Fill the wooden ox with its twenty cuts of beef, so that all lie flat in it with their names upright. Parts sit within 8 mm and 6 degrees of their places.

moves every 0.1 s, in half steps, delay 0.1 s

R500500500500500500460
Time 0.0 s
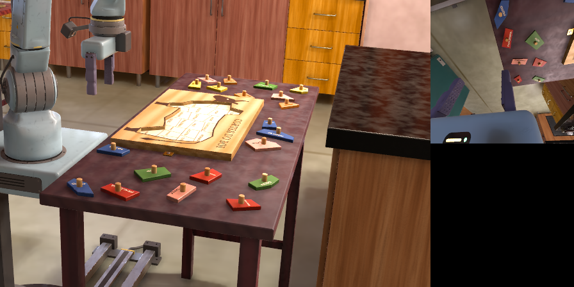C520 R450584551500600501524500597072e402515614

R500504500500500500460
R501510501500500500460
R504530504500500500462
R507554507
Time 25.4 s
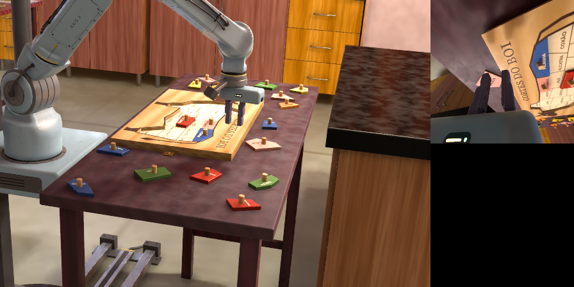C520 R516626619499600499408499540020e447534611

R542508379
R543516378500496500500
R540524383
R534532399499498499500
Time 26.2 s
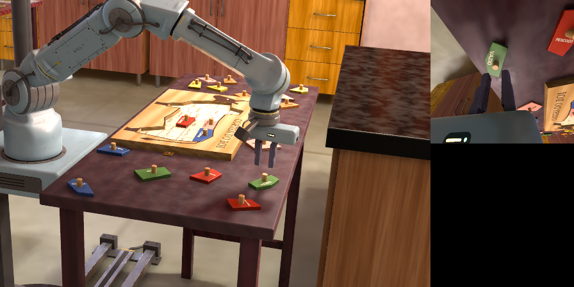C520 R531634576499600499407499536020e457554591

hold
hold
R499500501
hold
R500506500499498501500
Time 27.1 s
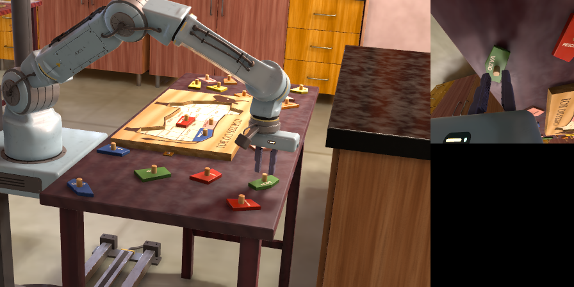C520 R531638576498600498406499535020e458556590

R503514500
R503506500
hold
R500500500
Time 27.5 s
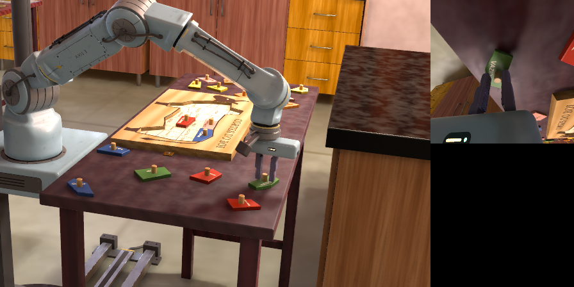C520 R532642575498600498406499535020e459558589

R500500500501500501489
hold
hold
hold
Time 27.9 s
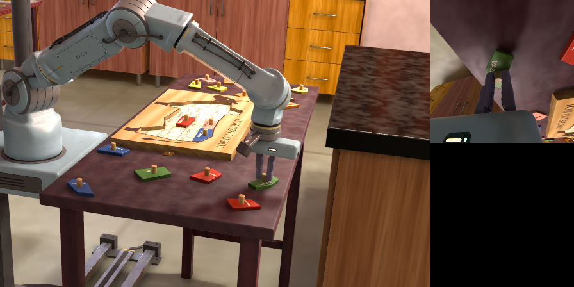C520 R532642575498600499406498535012e459558589

hold
R500500500500500500497
hold
hold
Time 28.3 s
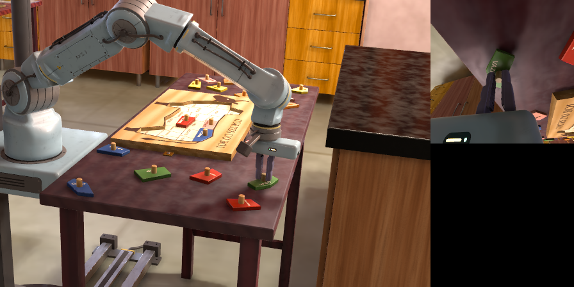C520 R532642576498600499406498535011e459558589

R500484500
R500466500
R497448503499502499500
R494438509500506500500
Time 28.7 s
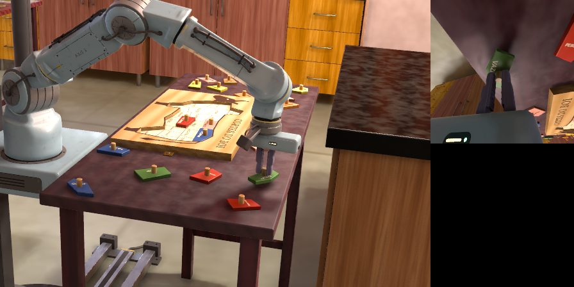C520 R532637576498600499406498535011e458556589

R485442527500520500500
R475456549500536500500
R462470571500552500500
R452484584501562499500
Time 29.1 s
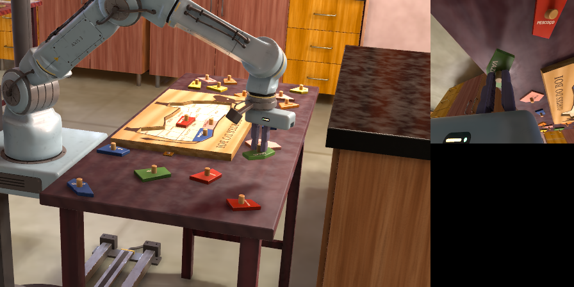C520 R528626583498600499415499553011e454548595

R448492591503568500500
R448494594501570501500
R449494596500570500500
R448494594500570500500
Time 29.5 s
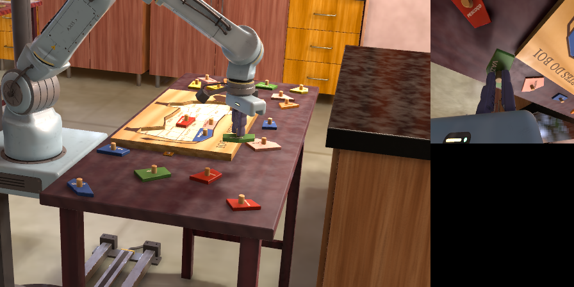C520 R516624603499600500452499588011e446535606

R449496590501568501500
R449498593501570501500
R448500594500570500500
R448502594500570500500
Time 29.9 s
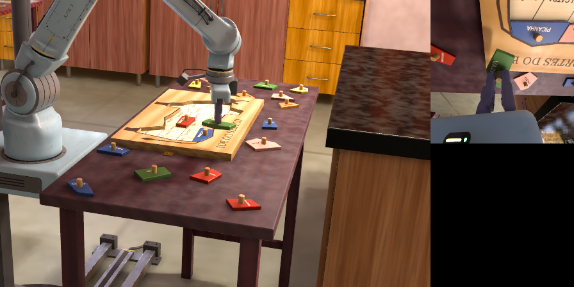C520 R505623623500600500502500600011e439526620

R448502594501570501500
R449502590501570501500
R448504591499570501500
R449506593499568501500
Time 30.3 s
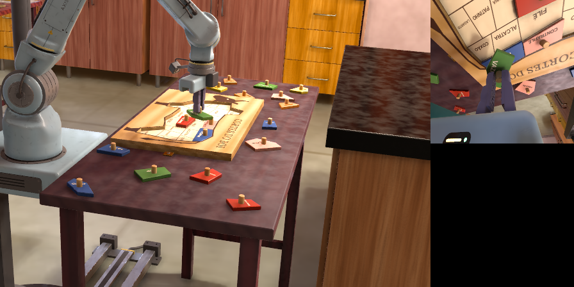C520 R494623643500600500552500585011e432521633

R448508594501570501500
R451510589501568501500
R453514583500562500500
R463522567500552500500
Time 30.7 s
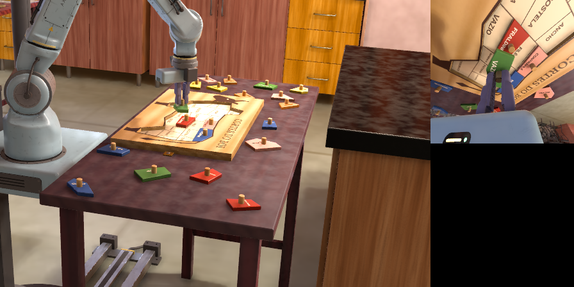C520 R483625663500600500587500549011e427519644

R475532543501534501500
R486536523501518501500
R496530507
R499520501
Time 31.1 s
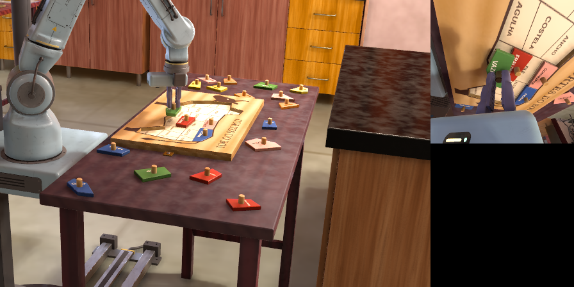C520 R478632671500600500596500528011e428520650

R500510500
hold
R500500500
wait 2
R501504501500502500500
R503508503
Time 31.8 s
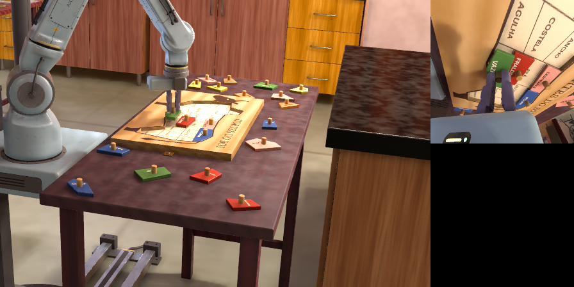C520 R478634671500600500596500528011e430521651

R503510503
R500510500
R499510499
R500510500
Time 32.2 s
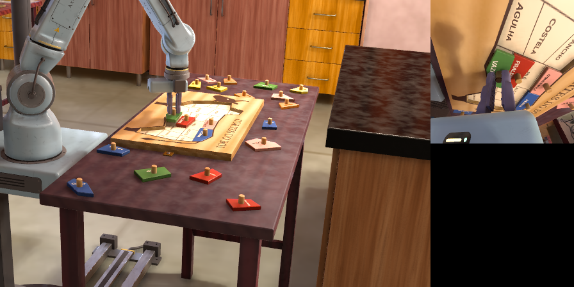C520 R478636672500600500596500527011e431522651

R500510500
R500510500
R500506500
hold
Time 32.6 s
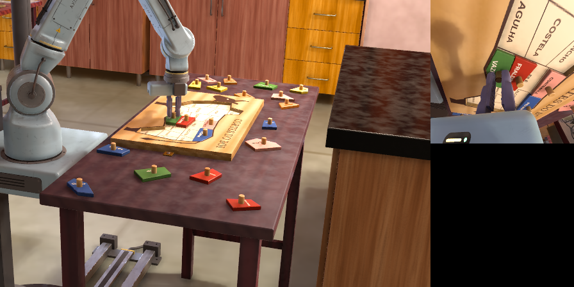C520 R478638671500600500596500527011e433522652

hold
R500502500500500500509
hold
hold
hold
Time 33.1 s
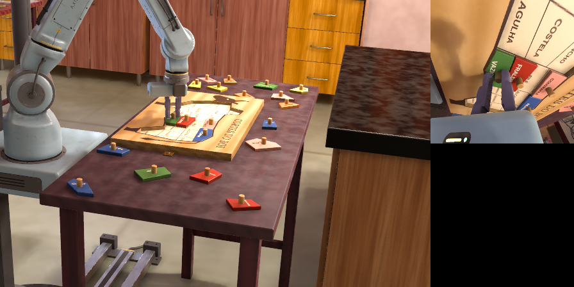C520 R478639672500600500596500527020e433523652

R501494501
R504484501
R501470499
R497458492500498500500
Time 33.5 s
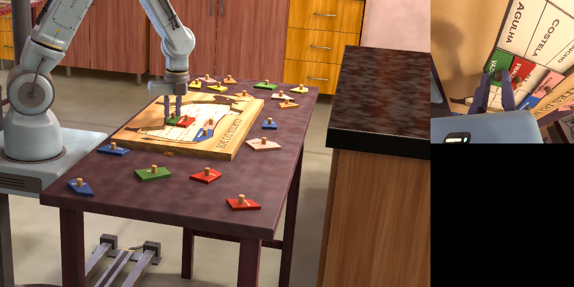C520 R479637672500600500596500527020e432522652

R485454475504498501500
R471458450509496503500
R458468426510496504500
R449480415513494504500
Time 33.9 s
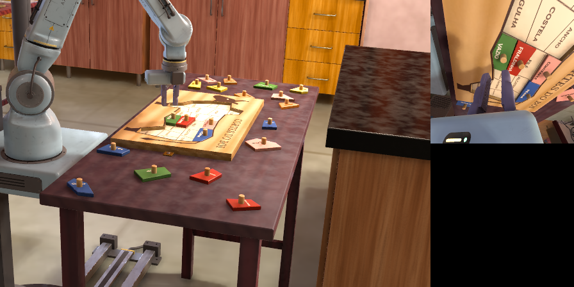C520 R476628666499600503596500529020e424518646

R445490408514494505500
R443494403514494505500
R445498402514492505500
R446502403513492507500
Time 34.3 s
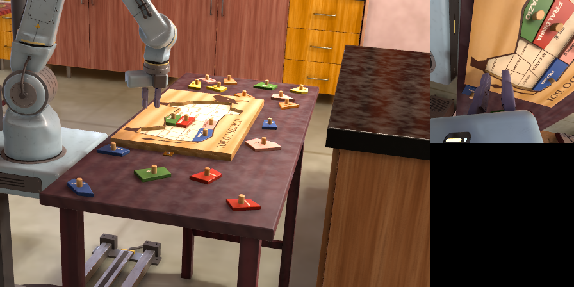C520 R464625646495599514594500533020e412514637

R447510405513494507500
R447522402513492507500
R452530415511494505500
R456536430510494504500
